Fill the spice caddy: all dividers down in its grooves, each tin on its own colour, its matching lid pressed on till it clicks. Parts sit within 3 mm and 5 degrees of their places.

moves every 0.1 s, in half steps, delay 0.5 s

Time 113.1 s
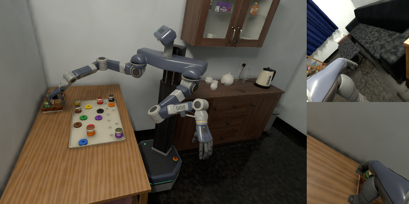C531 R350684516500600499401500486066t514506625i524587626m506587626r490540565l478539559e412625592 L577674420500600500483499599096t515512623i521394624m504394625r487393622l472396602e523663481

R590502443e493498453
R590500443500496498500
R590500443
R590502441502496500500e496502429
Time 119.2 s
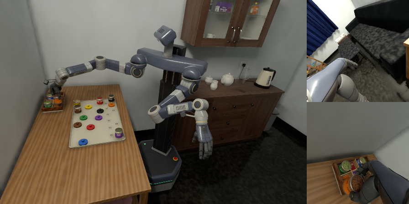C531 R335678539500600500420500560043t515515624i524573625m506573625r490543556l478542551e410621583 L577674420500600500483500599096t515512623i521394624m504394625r487393622l472396602e523663481

hold
hold
hold
hold
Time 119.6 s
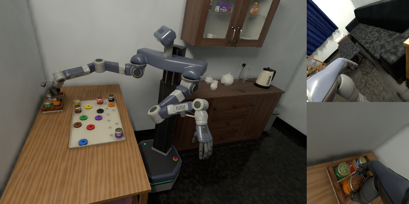C531 R331684542500600501423500563043t515515624i524573625m506573625r490543556l478542551e410626580 L577674420500600500483500599096t515512623i521394624m504394625r487393622l472396602e523663481

R504496501
hold
R504496501
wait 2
R500498502
R497500503498500501500
R499510504
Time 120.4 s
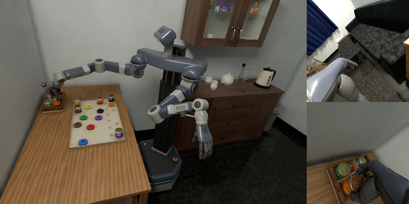C531 R331684542500600500423500563043t515515624i524573625m506573625r490543556l478542551e410626580 L577674420500600500483500599096t515512623i521394624m504394625r487393622l472396602e523664481

R501520502
R504528501
R504532501
R504526501
R502516500
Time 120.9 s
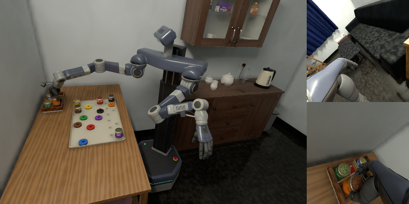C531 R331686543499600499423500563043t515515624i524573625m506573625r490543556l478542551e410627580 L577674420500600500483500599096t515512623i521394624m504394625r487393622l472396602e523663481

hold
hold
R504496501
hold
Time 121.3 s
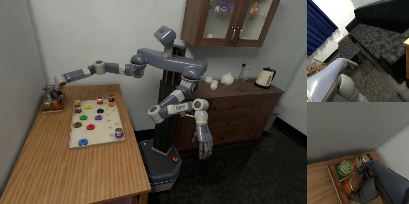C531 R331692543499600499423500563043t515515624i524573625m506573625r490543556l478542551e410630580 L577674420500600500483500599096t515512623i521394624m504394625r487393622l472396602e523664481

R502498500t502514498i499493499m500493499
Rt500505500i500498500m500497500
Rt500499500i500501500m500501500
Rt499498500i500502500m500502500
R504494501t500497500i500503500m500504500
R504484501t500496500i500504500m500504500e497488495
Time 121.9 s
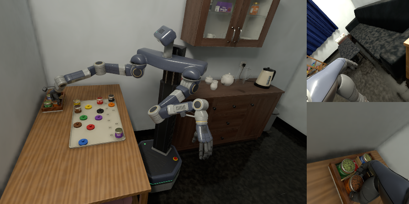C531 R331694543499600499423500563043t515515624i524573625m506573625r490543556l478542551e410631580 L577674420500600500483500599096t515512623i521394624m504394625r487393622l472396602e523663481

R506472501t500491500i500511500m500511500r500498504l501498503e498482500
R517466506t500495500r500499504l501497504e502480517
R532466512502500500500r500498507l500498504
R557476522503500503500i500503500l501498503
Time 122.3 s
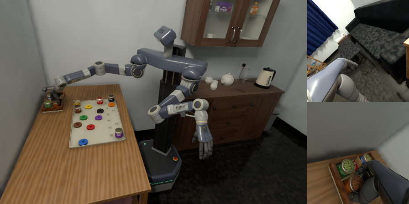C531 R331694543499600499423500563047t515513624i524575625m506575626r490543556l478542551e410631580 L577674420500600500483500599096t515512623i521394624m504394625r487393622l472396602e523664481

R578486527503500505500r500500504l501498503
R593492532503500505500r500500502l501499503
R599496534503500503500r500500502e525486570
R599500534503500503500r500500502e525484559
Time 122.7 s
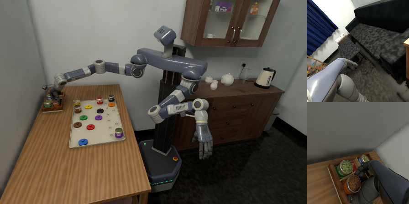C531 R333688543499600499423500563064t515506625i524585626m506586626r490541559l478540554e410627584 L577674420500600500483499599096t515512623i521394624m504394625r487393622l472396602e523663481

R597500533505500503500l500501501e525490551
R599502534505500503500e526492547
R599500534503500503500l500501501
R599500534503500503500
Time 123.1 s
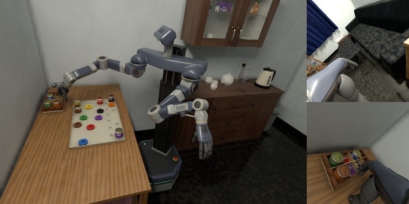C531 R350686550495600502423495563065t515506625i524587626m506587626r490540564l479538558e415624600 L577674420500600500483500599096t515512623i521394624m504394625r487393622l472396602e523663481

R599500534505500503500e525494535
R597500531505500503500e520464521
R597500531505500503500e515432508
R593504532503502503500e511426496
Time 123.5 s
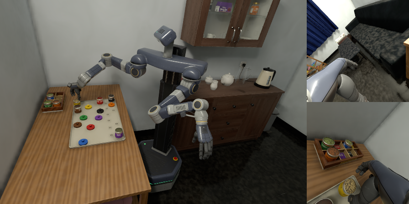C531 R370686557492600505423490563065t515506625i524587626m506587626r490541566l478539559e421622612 L577674420500600500483500599096t515512623i521394624m504394625r487393622l472396602e523663481

R586506529503502503500e505452495
R563512521e499474487
R540516514502500500500e492482482
R519512507e493490488
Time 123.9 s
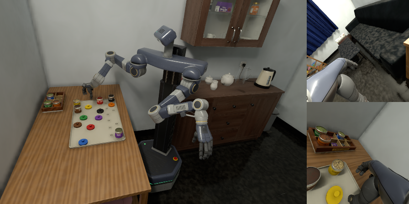C531 R391686565488599508423486562065t515506625i524587626m506587626r490541566l478539559e426614618 L577674420500600500483500599096t515512623i521394624m504394625r487393622l472396602e523663481

Re496496493
hold
hold
hold
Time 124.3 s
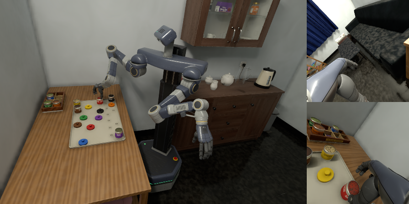C531 R407688570486598510424483563065t515506625i524587626m506587626r490541566l478539559e426606616 L577674420500600500483500599096t515512623i521394624m504394625r487393622l472396602e523663481

hold
hold
R501500502
hold
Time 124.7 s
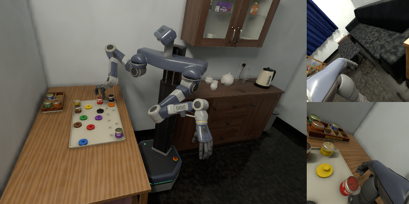C531 R408689571486598511424483562065t515506625i524587626m506587626r490541566l478539559e426606615 L577674420500600500483500599096t515512623i521394624m504394625r487393622l472396602e523663482

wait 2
R498514500t500505500i500496500m500495500
R496528499
R498530500i500496500m500495500
R500524500t500504500i500496500m500495500
R502512500t500504500i500495500m500494500
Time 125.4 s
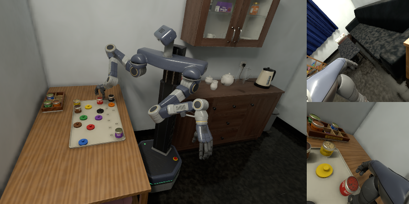C531 R408689571486598511424483562065t515506625i524587626m506587626r490541566l478539559e426606615 L577674420500600500483500599096t515512623i521394624m504394625r487393622l472396602e523663482

R504502501500500500500t500504500i500495500m500494500
Rt500504500i500495500m500494500
Rt500504500i500495500m500494500
Rt500499500i500494500m500499499
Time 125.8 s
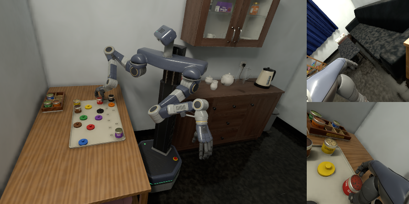C531 R407695571486598511424483562056t515511625i524583626m506582626r490541566l478539559e424610614 L577674420500600500483500599096t515512623i521394624m504394625r487393622l472396602e523663482

Ri500494500
Rt500505499i500498499m500496498
Rt500514498i499497499m500493498r500500498l501500498
Rt501520497i499494499m500491498r500500497
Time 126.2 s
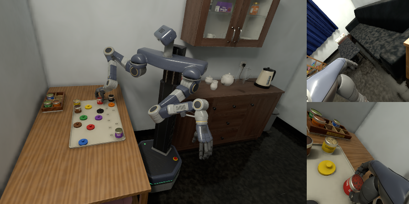C531 R407696571487598511424483562046t515514625i524576626m506575626r490541566l478539559e423611614 L577674420500600500483500599096t515512623i521394624m504394625r487393622l472396602e523663482

R500496500t501519497i499493499m500491498l501500497
R492480498500498500500t501519497i499492499m500490498r500500497
R480462497500496500500r500500497l501500498
R458452494500490500500l500500498e524470518
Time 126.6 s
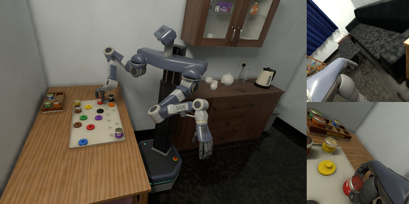C531 R407696571487599511424483562045t515514624i524574625m506574625r490541566l478539559e423611614 L577674420500600500483500599096t515512623i521394624m504394625r487393622l472396602e523663482

R435448489500484500500r500500497l500500498e528490529
R419450485500480500500e524504530
R411454485500478502500r500501497l500501498e518510527
R409460485500476502500
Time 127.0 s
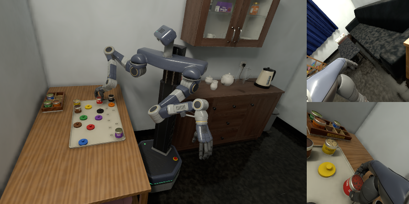C531 R405692570487599511423483561043t515515624i524574626m506574625r490540562l479539556e425608615 L577674420500600500483500599096t515512623i521394624m504394625r487393622l472396602e523663482

R407464484500476502500e503506505
R405472484500476502500r500501498l500501498e495512497
R403482483500476502500e488514491
R402490481500476502500e481512483
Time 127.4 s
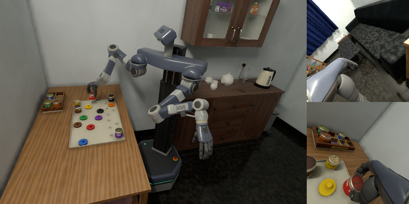C531 R388682567486599509415483550043t515515624i524574626m506574625r490540559l479540554e430607621 L577674420500600500483500599096t515512623i521394624m504394625r487393622l472396602e523663481

R402494481500476502500e478512478
R404494481500476502500i499492498m500490497r500501499e477514476
R404494481500474502500e472520471
R402496481500474502500e469526466
